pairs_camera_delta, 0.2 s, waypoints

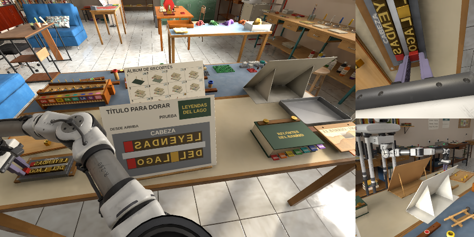R -607 199 587, 0 72 69, 14 68 -72, 19. Base. Head -8 43. Camera 597, 0 -73 -69

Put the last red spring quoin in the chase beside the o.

position x=+0 y=+9 z=+8 rotation rx=+0.0 ry=-0.4 rz=+0.4 grip=-19 | base forward=+0 left=+0 turn_left=+0.0 | head pan=+0.3 tilt=+0.0
